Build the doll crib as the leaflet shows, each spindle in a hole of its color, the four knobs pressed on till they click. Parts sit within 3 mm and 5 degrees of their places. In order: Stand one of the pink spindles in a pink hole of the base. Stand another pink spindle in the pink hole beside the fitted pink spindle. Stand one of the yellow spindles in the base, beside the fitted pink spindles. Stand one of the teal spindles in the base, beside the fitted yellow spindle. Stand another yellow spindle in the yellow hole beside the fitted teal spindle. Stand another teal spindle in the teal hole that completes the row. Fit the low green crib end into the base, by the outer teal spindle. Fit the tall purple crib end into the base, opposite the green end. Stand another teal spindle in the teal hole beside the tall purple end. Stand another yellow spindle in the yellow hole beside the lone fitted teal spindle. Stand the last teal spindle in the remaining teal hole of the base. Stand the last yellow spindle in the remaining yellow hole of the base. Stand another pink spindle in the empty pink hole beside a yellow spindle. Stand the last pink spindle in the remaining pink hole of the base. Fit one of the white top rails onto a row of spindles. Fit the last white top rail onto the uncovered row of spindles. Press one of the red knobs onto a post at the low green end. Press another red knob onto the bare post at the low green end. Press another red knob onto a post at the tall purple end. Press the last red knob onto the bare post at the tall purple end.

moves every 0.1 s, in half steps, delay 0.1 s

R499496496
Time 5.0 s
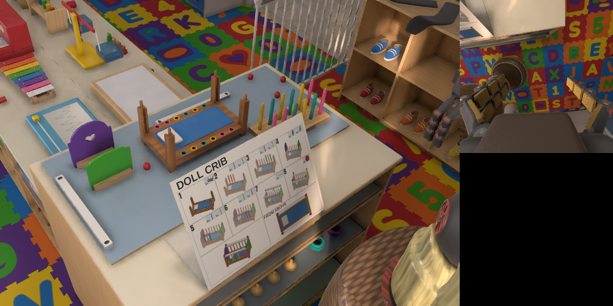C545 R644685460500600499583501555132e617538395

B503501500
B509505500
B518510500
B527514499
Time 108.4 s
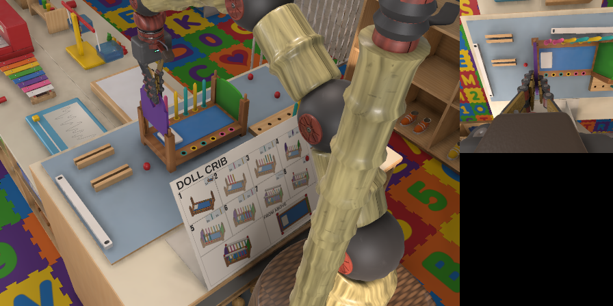C545 R459699502500600500578500563006e517586424

R502556499
R504552499
R502542499
R504532499
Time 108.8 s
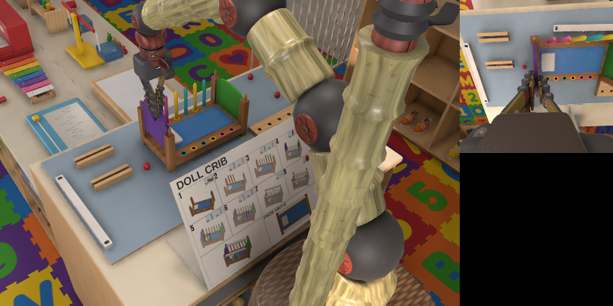C545 R459711502500600500578500563006e515591427

R504522499
R504514499
R502510499
hold
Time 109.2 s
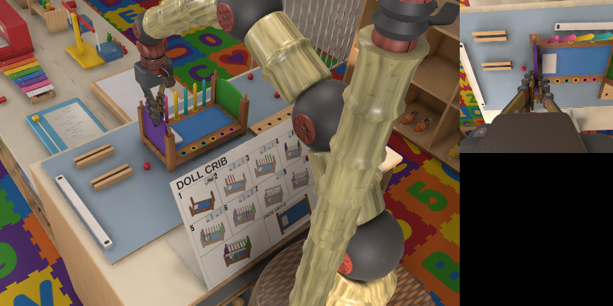C545 R459716502500600500578500563006e514593429

hold
R502496499
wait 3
R504498499500500500524
hold
hold
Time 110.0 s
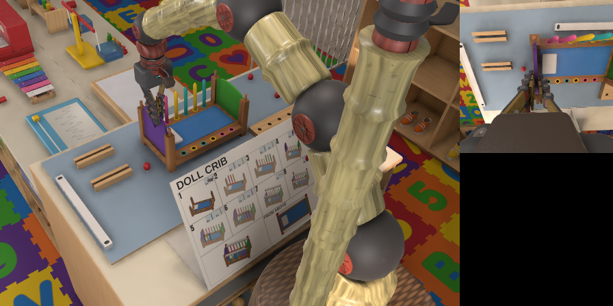C545 R459716502500600500578500563006e514594429

hold
hold
hold
R502494499
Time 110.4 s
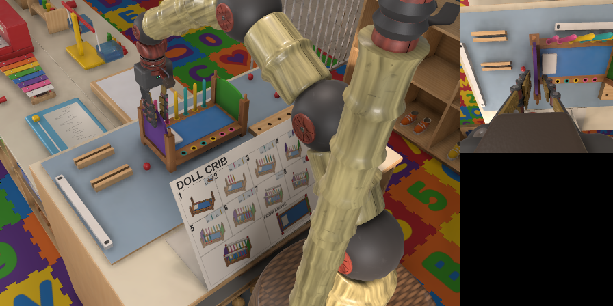C545 R459717502500600500578500563030e514594429

hold
hold
R504492499
R504486499
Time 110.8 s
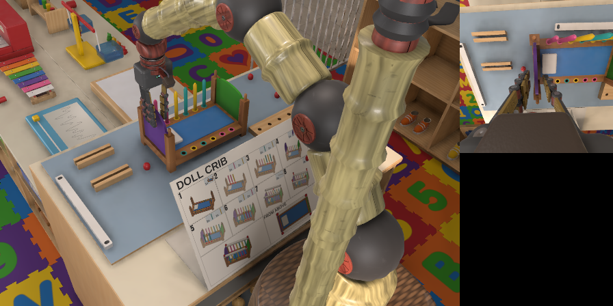C545 R459716502500600500578500563030e514594429

R504470499
R504456499
R504450499
R504456499
